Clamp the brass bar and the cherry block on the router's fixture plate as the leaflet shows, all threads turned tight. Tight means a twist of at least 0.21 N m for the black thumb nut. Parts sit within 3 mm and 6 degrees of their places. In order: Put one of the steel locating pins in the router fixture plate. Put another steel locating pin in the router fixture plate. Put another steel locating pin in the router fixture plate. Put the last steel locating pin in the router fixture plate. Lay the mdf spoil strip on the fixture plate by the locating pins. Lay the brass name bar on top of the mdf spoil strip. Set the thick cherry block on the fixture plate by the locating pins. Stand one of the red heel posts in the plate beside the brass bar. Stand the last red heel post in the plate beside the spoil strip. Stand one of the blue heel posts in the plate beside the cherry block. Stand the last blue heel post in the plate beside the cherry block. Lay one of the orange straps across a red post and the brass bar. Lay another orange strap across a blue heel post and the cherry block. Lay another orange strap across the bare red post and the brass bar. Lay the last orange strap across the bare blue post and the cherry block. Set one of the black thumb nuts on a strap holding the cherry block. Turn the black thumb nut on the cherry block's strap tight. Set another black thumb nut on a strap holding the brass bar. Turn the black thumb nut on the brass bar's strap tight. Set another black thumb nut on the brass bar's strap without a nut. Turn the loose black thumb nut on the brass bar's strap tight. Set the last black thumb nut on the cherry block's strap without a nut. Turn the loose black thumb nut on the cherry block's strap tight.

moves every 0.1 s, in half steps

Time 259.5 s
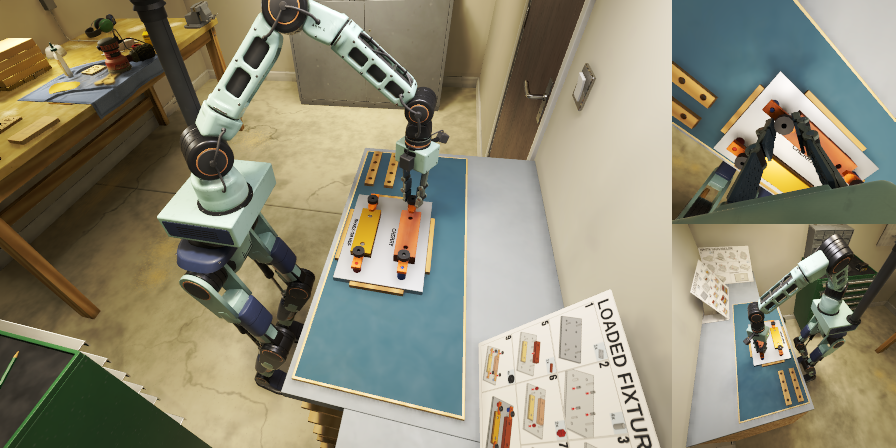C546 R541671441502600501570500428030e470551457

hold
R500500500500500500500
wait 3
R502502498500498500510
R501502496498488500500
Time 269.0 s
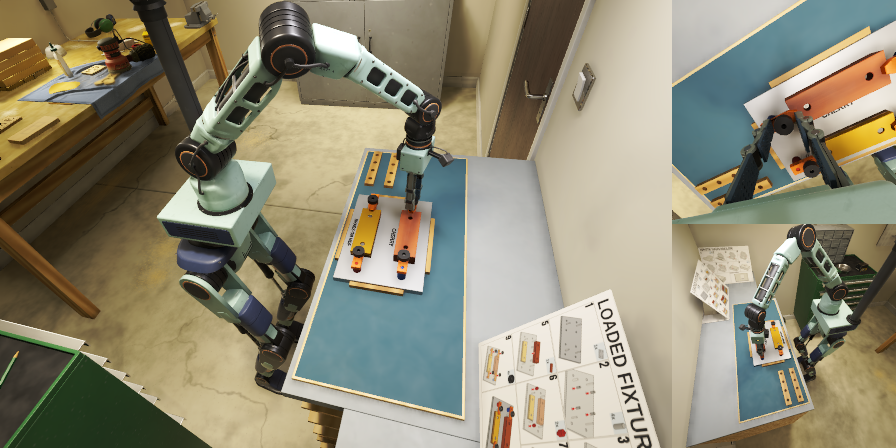C546 R541671440501600499464499407040e474552413

R498500502502384500500
R500500500502390498486
R500500500500434498500
R500500500500488500500
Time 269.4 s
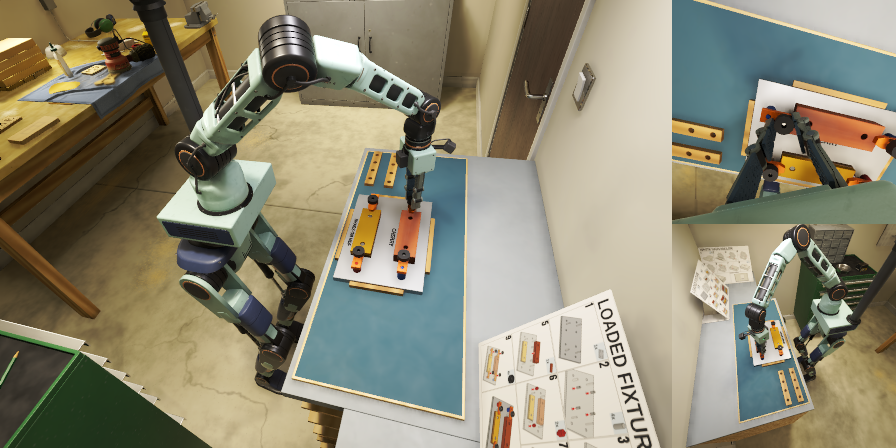C546 R541671440502600499525499403030e475555406

R500500500500548502500
R500502500500594502500
R500502500498616500495
R500502500498616500500
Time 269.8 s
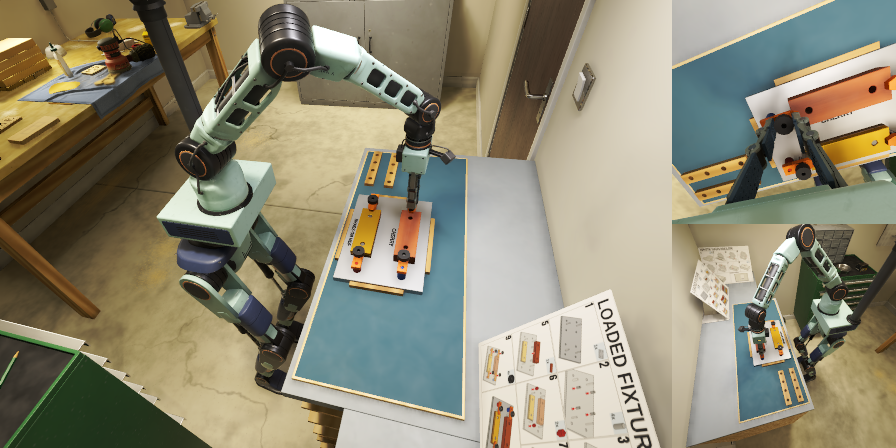C546 R541671440501600499458500409030e475553411

R500502500498618502500
R500502500498616502500
R500502500498616502500
R500502498498618502500
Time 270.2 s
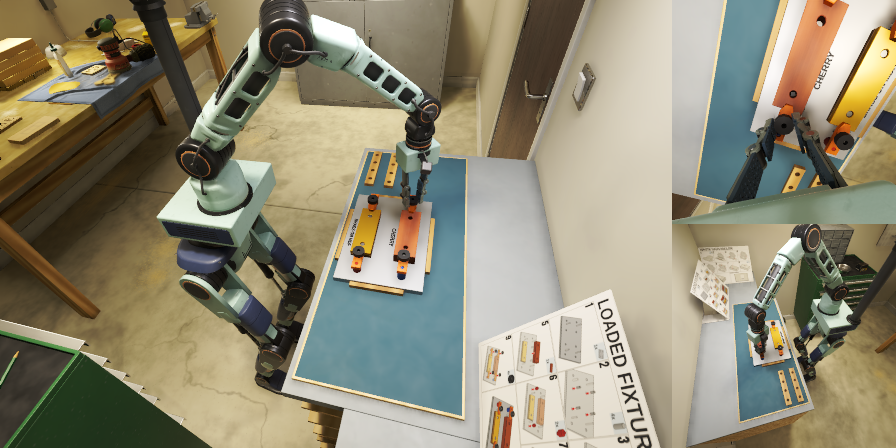C546 R541671440501600499403501475030e474550420

R500502498498618502500
R500502498499616504500
R500502498499618504500
R500502498498618502500
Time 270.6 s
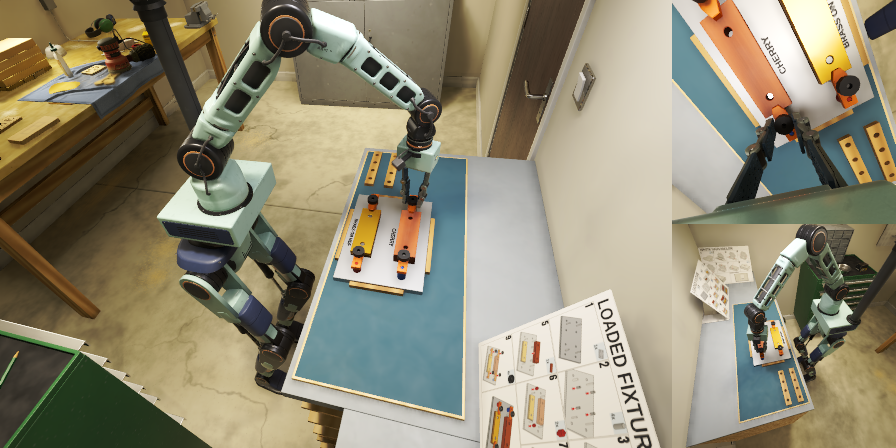C546 R541671440500600500419500559030e473549427

R500502498498620502500
R500502498498618502500
R500502498498616502500
R500502498498616502500
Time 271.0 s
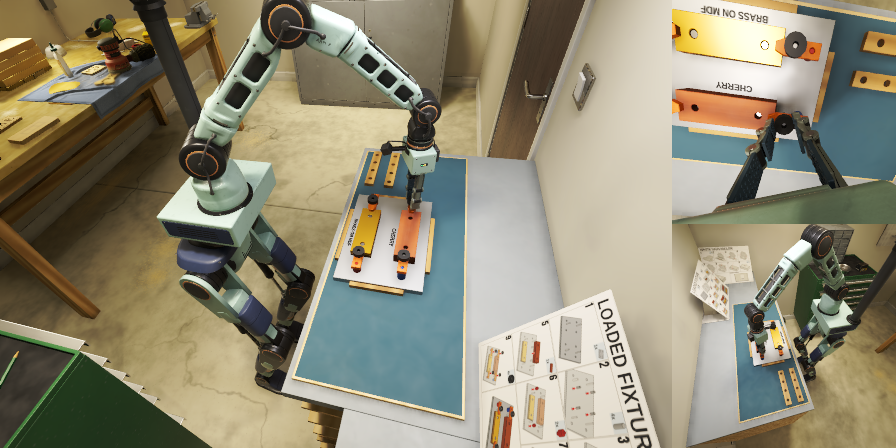C546 R541671440499600501495499600030e473548434

R500502498498616502500
R500502498498616500500
R500502498498616500500
R502502498498618500500
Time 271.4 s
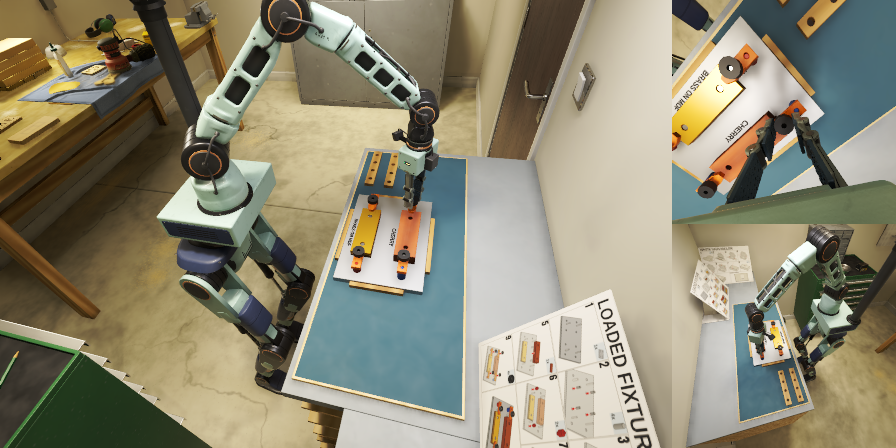C546 R541672440500600502574499567030e472549441

R501502496498618502500
R501502496498618502500
R501502496498616500500
R501502496496616501500
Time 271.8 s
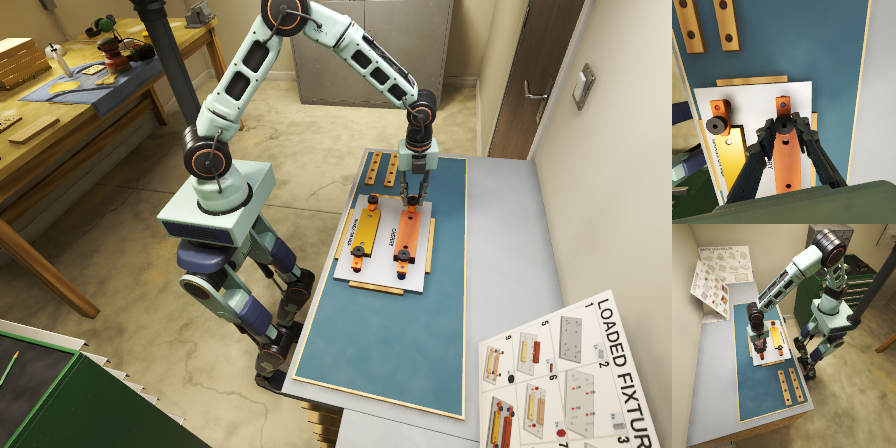C546 R541672440501600502599499485030e471549449

R501502496496618501500
R501502496498608500500
R501502496498566500500
R501502496498524500500
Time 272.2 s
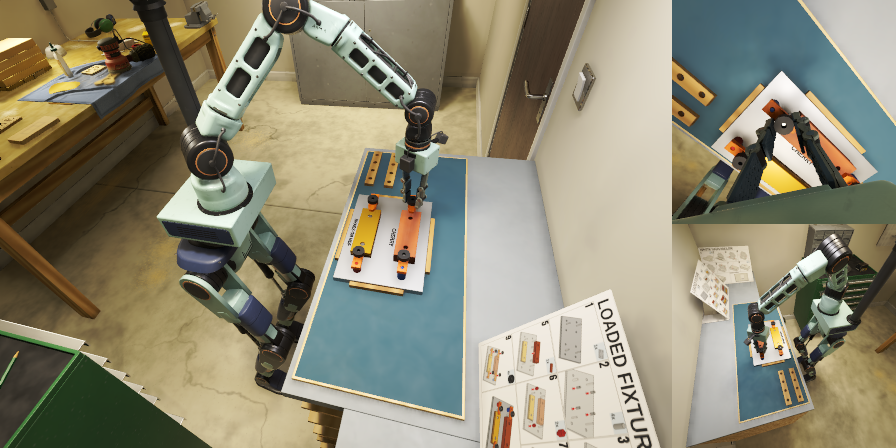C546 R541672441502600501571500429030e471551456

hold
hold
R500500500500500500500
hold
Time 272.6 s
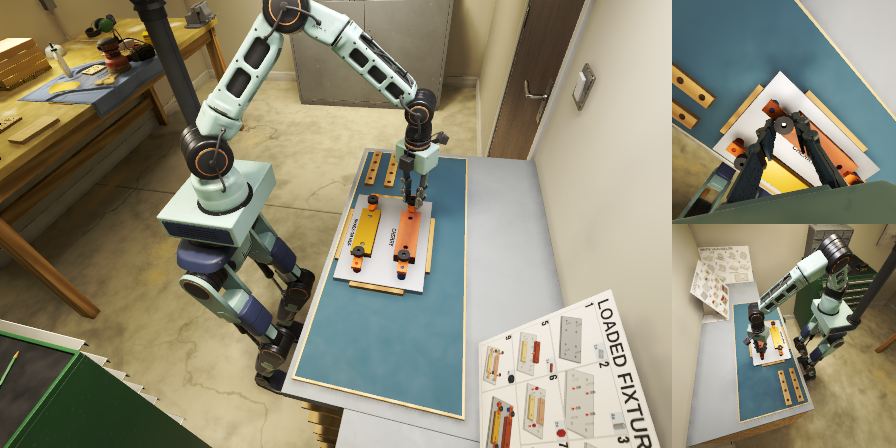C546 R541672441502600501569500428030e471551457

hold
hold
R502500498500496500510
R501502496498486500500
R502502498498450500500
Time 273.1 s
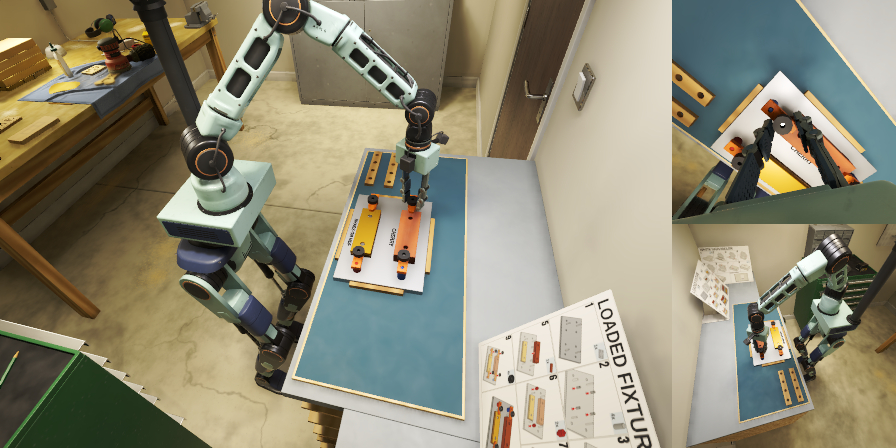C546 R541672440501600501573499431040e471551456

R500500500500410500500
R500498500502390500500
R500500500502384502500
R500502502500382500500
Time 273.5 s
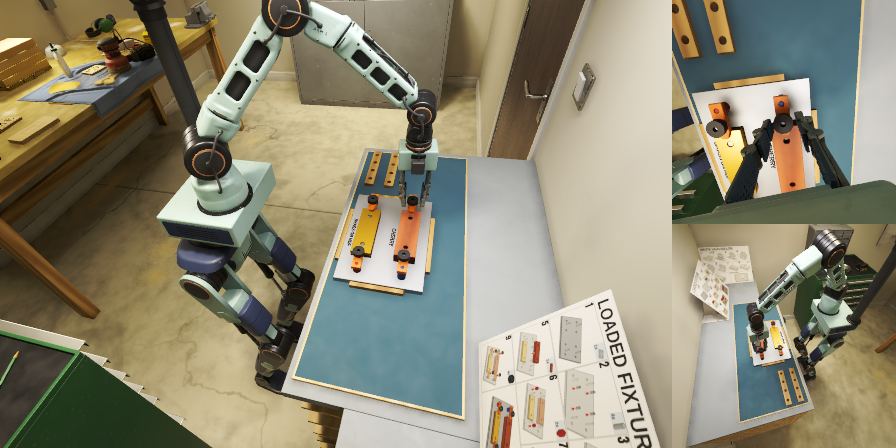C546 R541672440500600501600500500040e472550449

R500500502500382500500
R498500500502382500500
R500500500502384500500
R498500500500382500500
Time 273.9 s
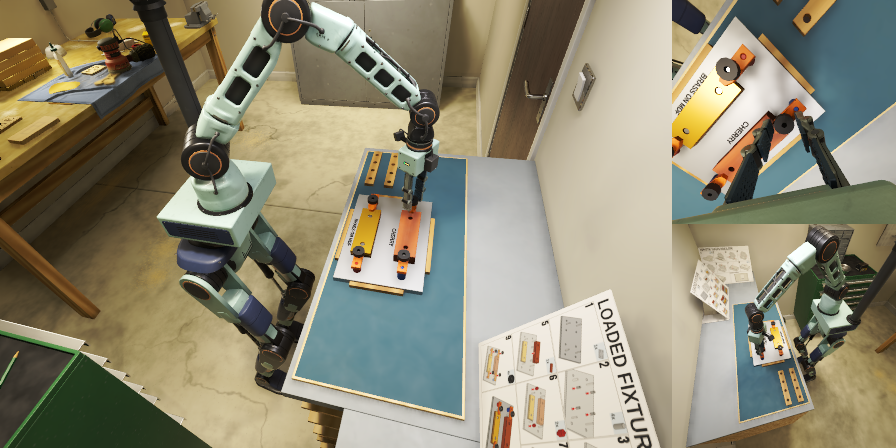C546 R541672440500600501562499579040e473549440

R498500500500384500500
R500500500500384502500
R500500500502384502500
R500502502502384500500
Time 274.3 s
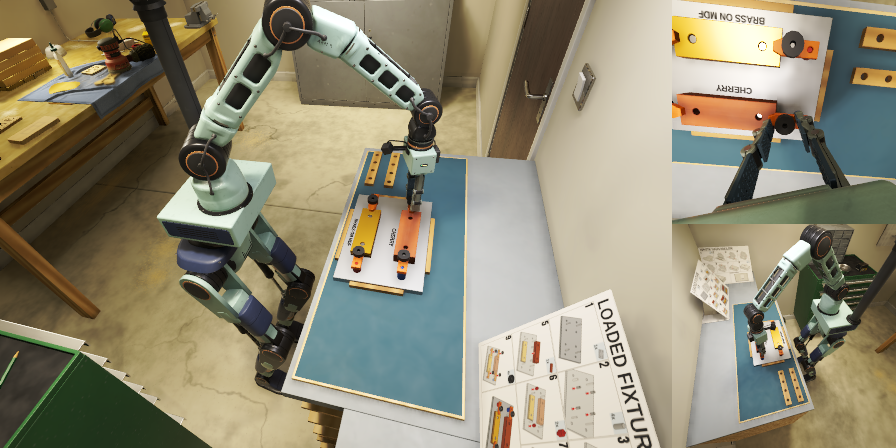C546 R541672440498600500478499598040e474549433

R500500500502384498500
R500500500502384500500
R500500500500382500500
R500500500500382500500
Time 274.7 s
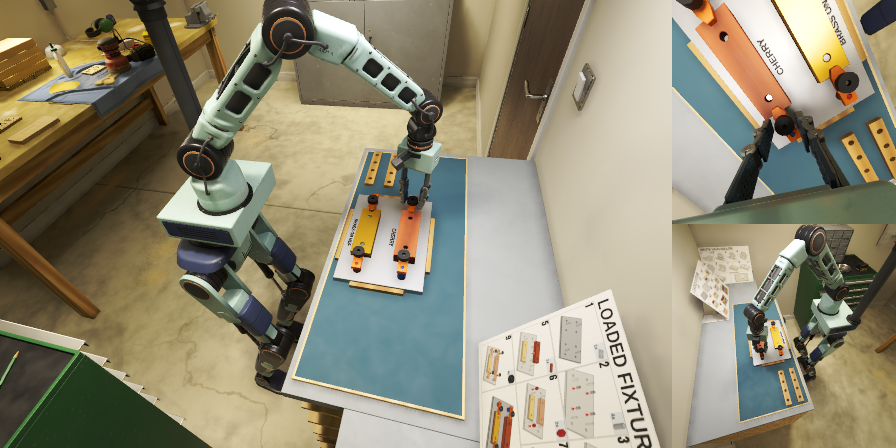C546 R541672440499600499411500545040e474550426

R498500502502382500500
R500500500502384500500
R500500500502382500500e501506469
R500500500502384500500
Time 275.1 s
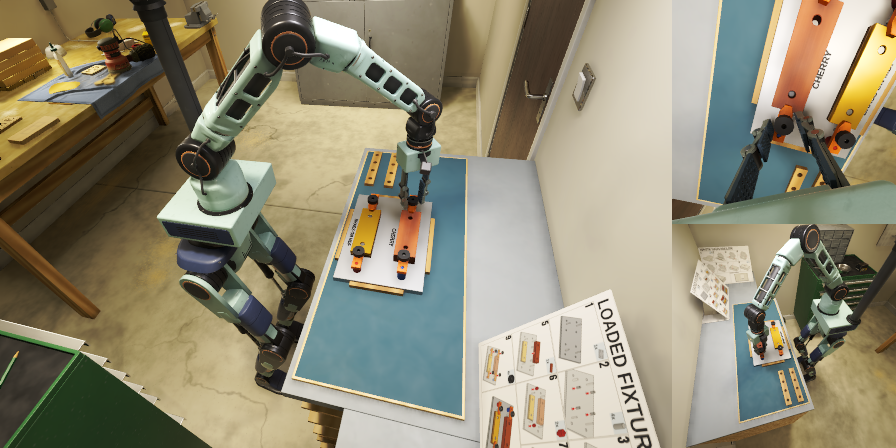C546 R541672440500600499409499458040e474551418

R500500500502384498500
R500500500502382498500
R498500500502382500500
R500500500500384500500
